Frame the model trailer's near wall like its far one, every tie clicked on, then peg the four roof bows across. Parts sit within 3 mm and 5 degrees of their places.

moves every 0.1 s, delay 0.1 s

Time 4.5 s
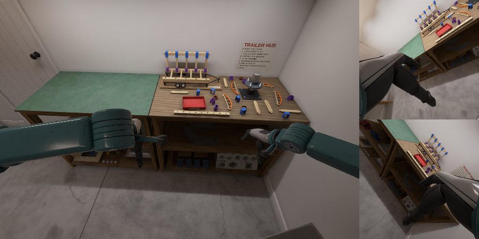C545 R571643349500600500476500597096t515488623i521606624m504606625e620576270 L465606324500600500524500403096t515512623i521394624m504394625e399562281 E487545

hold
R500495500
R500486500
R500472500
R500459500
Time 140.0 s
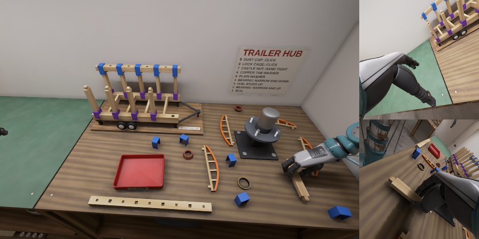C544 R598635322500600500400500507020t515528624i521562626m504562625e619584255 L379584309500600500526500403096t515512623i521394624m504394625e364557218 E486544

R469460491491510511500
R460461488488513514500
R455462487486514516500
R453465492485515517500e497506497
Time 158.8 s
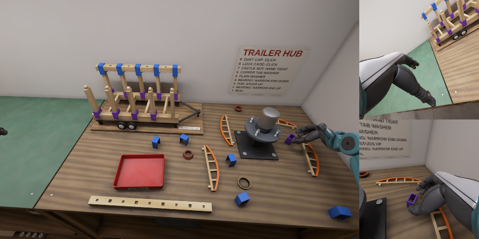C544 R618632361459582540570500572048t515516624i521579626m504578625e603602254 L379584308500600500526500403096t515512623i521394624m504394625e364556218 E486544

R495510505t500504500i500494500m500495500
Rt500504500i500494500m500495500
Rt500504500i500494500m500495500
Rt500504500i500494500m500495500
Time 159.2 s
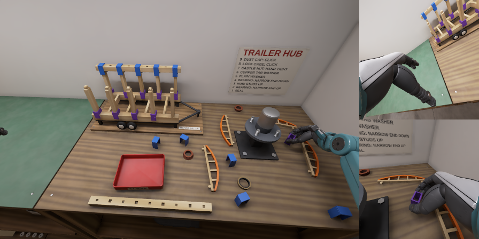C544 R616636364458582540569500572037t515520624i521572626m504572625e602603256 L379584308500600500526500403096t515512623i521394624m504394625e364556218 E486544

Rt500504500i500494500m500495500
Rt500504500i500493500m500495500
Rt500499500i500498500m500498500
Rt500508498i499495498m500499499
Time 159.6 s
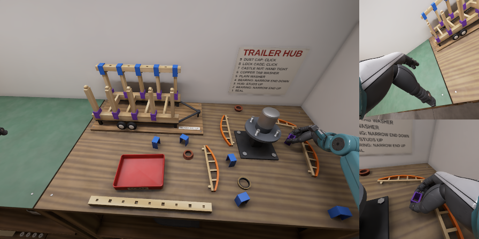C544 R616636364458582540569500572029t515523625i522566626m504566626e602603256 L379584308500600500526500403096t515512623i521394624m504394625e364556218 E486544

Rt501516496i499491497m500497498
Rt502522494i499487496m500495498
hold
Ri500486496m501493498
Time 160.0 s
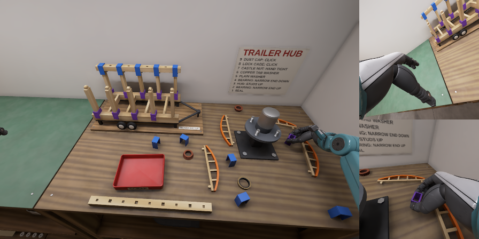C544 R616636364458582540569500572026t515525624i521566626m504567625e602603256 L379584308500600500526500403096t515512623i521394624m504394625e364556218 E486544

hold
R500499500
R500494500
R500486500
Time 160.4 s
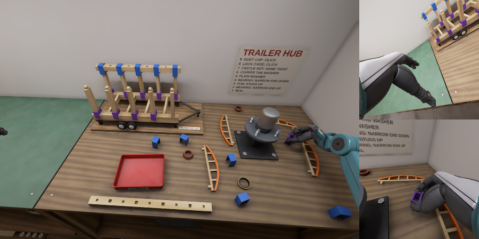C544 R616635364458582540569500572026t515525624i522565626m505566625e602603256 L379584308500600500526500403096t515512623i521394624m504394625e364556218 E486544

R497472502
R492461505500499500500
R482454510500497500500
R472451515500495500500
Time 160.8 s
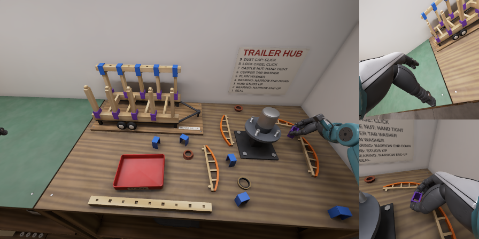C544 R614623365458582539569500573026t515525624i522565626m505566625e604601257 L379584308500600500526500403096t515512623i521394624m504394625e364556218 E486544

R465450519500494500500
R462450521500493500500
R461451521500493500500
R460451520500493500500
